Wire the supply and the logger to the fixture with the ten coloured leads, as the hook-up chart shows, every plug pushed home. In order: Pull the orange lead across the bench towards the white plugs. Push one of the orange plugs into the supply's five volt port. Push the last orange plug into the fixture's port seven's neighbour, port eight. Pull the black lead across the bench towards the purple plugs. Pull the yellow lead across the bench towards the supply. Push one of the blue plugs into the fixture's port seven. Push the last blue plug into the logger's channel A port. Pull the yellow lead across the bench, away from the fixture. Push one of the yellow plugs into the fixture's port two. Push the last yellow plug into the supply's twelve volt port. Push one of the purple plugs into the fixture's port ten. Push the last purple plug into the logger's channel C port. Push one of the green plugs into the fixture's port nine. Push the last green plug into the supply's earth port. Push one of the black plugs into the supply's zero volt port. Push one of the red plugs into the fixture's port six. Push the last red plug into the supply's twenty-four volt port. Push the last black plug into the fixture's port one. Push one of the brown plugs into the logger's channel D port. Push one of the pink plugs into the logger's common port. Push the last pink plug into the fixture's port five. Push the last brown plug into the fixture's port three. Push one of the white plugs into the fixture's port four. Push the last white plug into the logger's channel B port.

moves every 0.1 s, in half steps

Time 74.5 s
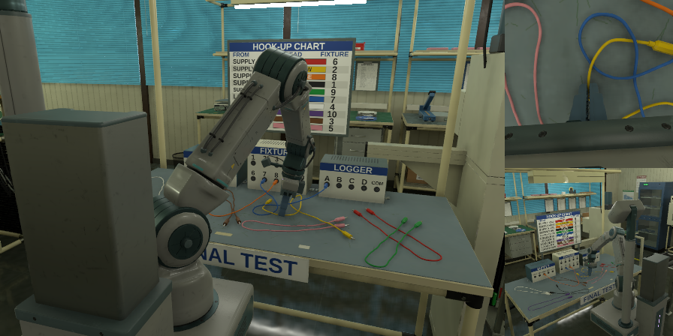C516 R523614515479598502511500599002e514505447

hold
hold
R495470491499500494500
R491438480500500488500
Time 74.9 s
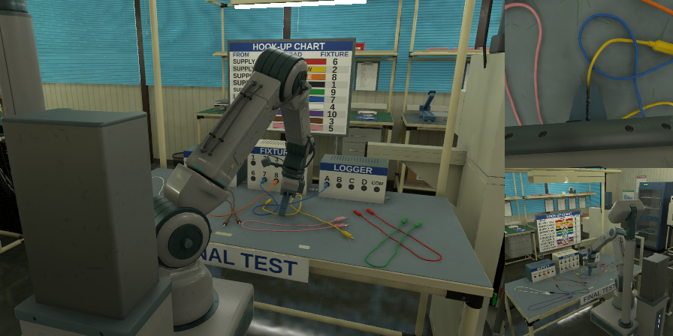C516 R523613515480598502511501599002e513503446

R485408470500500484500
R484398465497500483500
R480394461494500482500
R476396454492500486500
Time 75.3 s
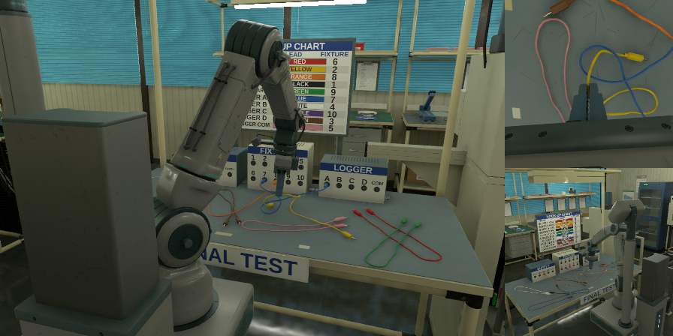C516 R520592508492600501511500599002e498490436

R471404443489500493500
R468412433484500500500
R462424423478500506500
R462438415475500512500
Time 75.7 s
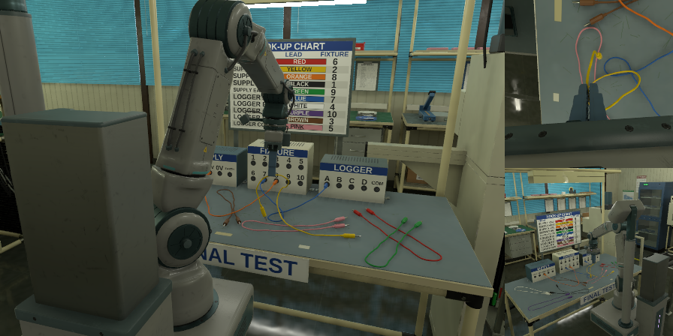C516 R513574495494599491512510599002e484483426

R474462408474500515500
R491490406479502515500
R519530424488502512500
R542562448498502508500
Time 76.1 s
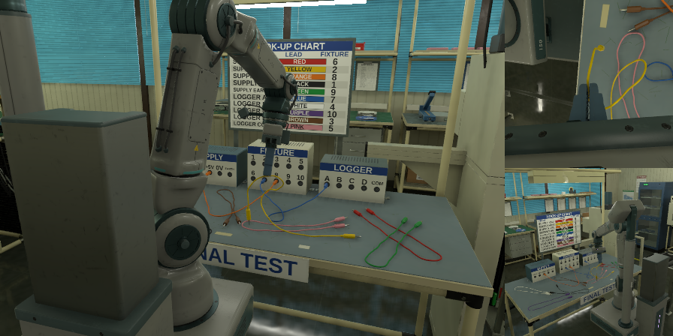C516 R510571477485596478511524596002e479481420

R554580466504500502500
R558580473508500498500
R558574476512500493500
R559572477514500492500
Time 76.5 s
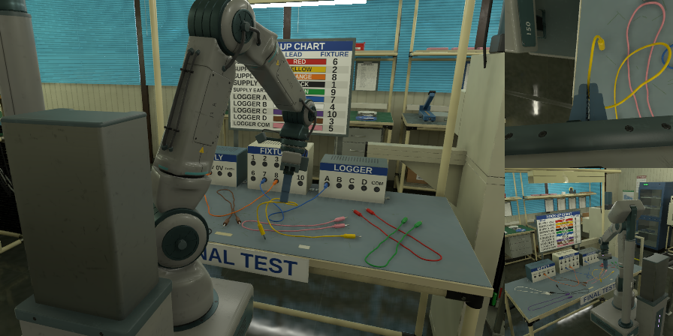C516 R522587471485597482511520597002e487483422

R557566478515498489500
R558564480514498487500
R558562480514498487500
R558562480514500487500
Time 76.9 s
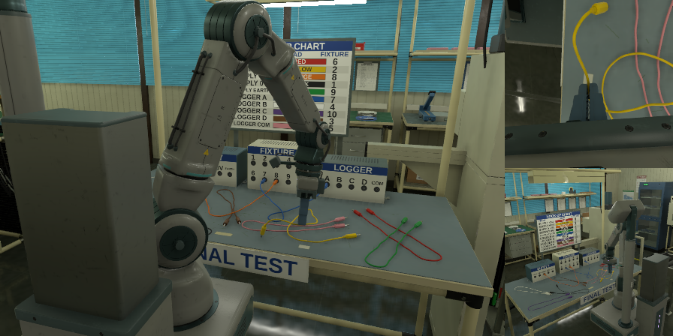C516 R534601466492599492511509599002e494485422

R554556482514500487500
R545548485512500488526
R527530491508500493500
hold
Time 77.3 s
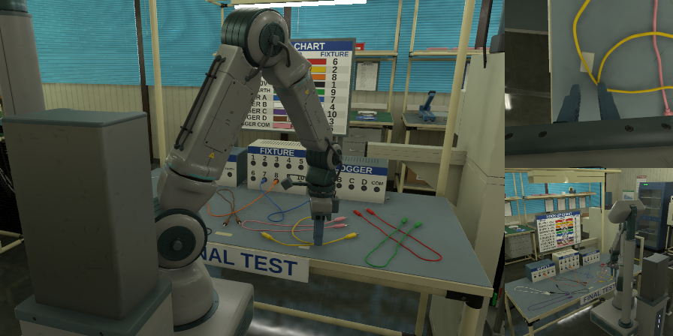C516 R543611463499600500511501599028e501488422

hold
R498494501
R494474501
R487452501
